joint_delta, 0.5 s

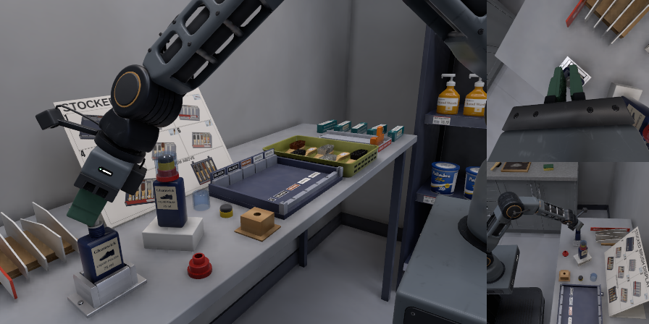R joints -28 38 93 33 19 134, 577 307 142, 40 40 -82, 71 -70 0, 11. Torso joints 522. Base. Camera 127 526 346, 57 -76 -30, -81 -59 -4

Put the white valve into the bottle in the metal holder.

R500498501498501502544 B500500500
